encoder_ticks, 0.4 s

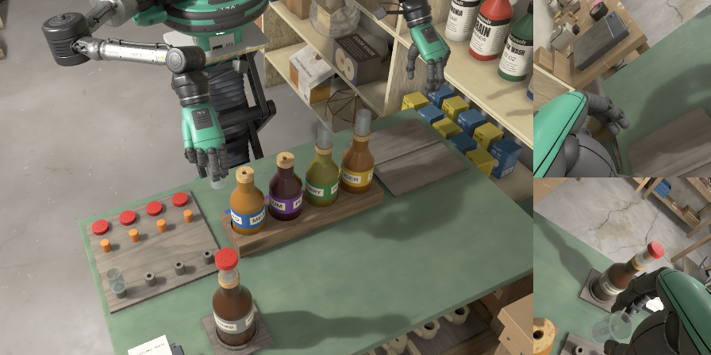R joints 98 48 -86 87 66 -74 48, 611 -230 288, -1 -1 -100, 99 -11 -1, 27, tips 15 25 124, 24 67 125, 6 66 125, -10 43 56, -22 42 51. L joints 99 76 -91 107 -109 65 -140, 521 341 257, 0 -1 -100, -100 -7 0, 53, tips 15 -13 124, 24 -80 126, 7 -81 125, -10 -40 66, -22 -40 59. Torso joints 340. Base. Camera 1367 -437 1043, -65 27 -71, 41 91 -3
3161,2590,1069,3040,2801,1212,2595,27,15,25,124,24,67,125,6,66,125,-10,43,56,-22,42,51,3179,2911,1007,3269,806,2783,454,53,15,-13,124,24,-80,126,7,-81,125,-10,-40,66,-22,-40,59,340,0,0,2048

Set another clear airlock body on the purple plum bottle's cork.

3189,2467,1083,3042,2806,1161,2651,12,15,38,121,23,60,124,6,60,123,-10,42,56,-21,42,51,3176,2910,1005,3267,805,2780,455,53,15,-13,124,24,-81,126,7,-81,125,-10,-40,66,-22,-40,59,342,0,0,2048
